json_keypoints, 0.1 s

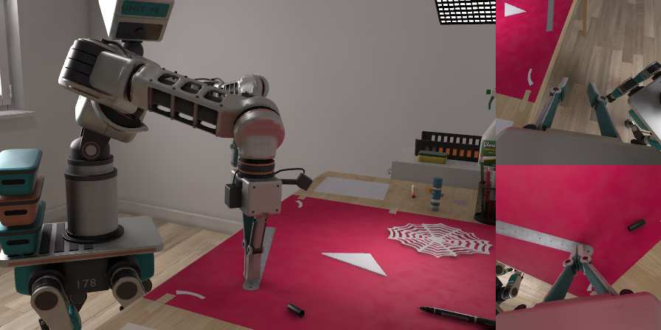R 277 -841 21, 0 0 -100, 0 -100 0, 0. L 453 -277 101, -30 -57 -76, -74 64 -19, 46. Camera -11 -1592 396, 33 92 -22, 94 -34 3
{"right": {"points": [277.2, -841.2, 141.0, 277.0, -831.0, 21.0, 277.0, -851.0, 20.9]}, "left": {"points": [489.1, -209.0, 192.1, 428.3, -256.2, 94.4, 477.0, -298.5, 106.6]}}

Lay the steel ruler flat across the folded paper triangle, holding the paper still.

{"right": {"points": [277.9, -841.6, 133.9, 277.9, -831.4, 14.0, 277.9, -851.6, 13.9]}, "left": {"points": [489.1, -209.0, 192.2, 428.3, -256.2, 94.5, 477.0, -298.6, 106.7]}}
